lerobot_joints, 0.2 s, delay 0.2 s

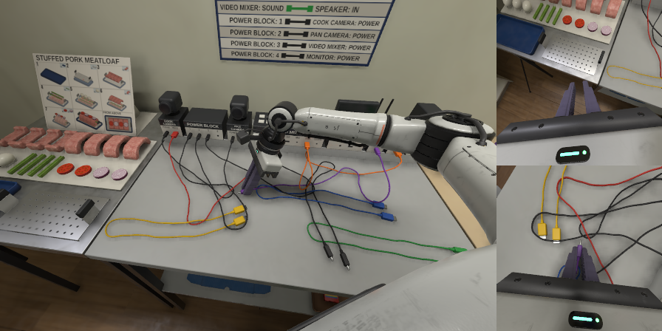R joints 72 46 -82 92 -90 70 -40, 505 -168 18, 5 34 -94, 99 -14 0, 11. L joints 92 86 -85 129 -106 74 45, 452 360 166, 50 0 -87, 0 -100 0, 20. Torso joints 393. Base. Head -22 45. Camera 146 -30 504, 66 -26 -71, -37 -93 0
{"right_j1.pos": 72.1, "right_j2.pos": 46.4, "right_j3.pos": -82.0, "right_j4.pos": 91.8, "right_j5.pos": -89.8, "right_j6.pos": 69.7, "right_j7.pos": -39.9, "right_grip.pos": 8, "left_j1.pos": 91.8, "left_j2.pos": 86.1, "left_j3.pos": -84.7, "left_j4.pos": 128.9, "left_j5.pos": -106.3, "left_j6.pos": 73.6, "left_j7.pos": 44.9, "left_grip.pos": 15, "t1.pos": 392.6, "forward.pos": 0.0, "left.pos": 0.0, "turn_left.pos": 0.0, "pan.pos": -21.6, "tilt.pos": 44.9}

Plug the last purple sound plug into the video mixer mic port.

{"right_j1.pos": 75.6, "right_j2.pos": 48.1, "right_j3.pos": -82.6, "right_j4.pos": 93.5, "right_j5.pos": -87.4, "right_j6.pos": 71.4, "right_j7.pos": -38.7, "right_grip.pos": 0, "left_j1.pos": 91.9, "left_j2.pos": 86.1, "left_j3.pos": -84.6, "left_j4.pos": 128.9, "left_j5.pos": -106.2, "left_j6.pos": 73.7, "left_j7.pos": 44.9, "left_grip.pos": 15, "t1.pos": 391.7, "forward.pos": -0.1, "left.pos": 0.0, "turn_left.pos": 0.0, "pan.pos": -21.5, "tilt.pos": 44.9}
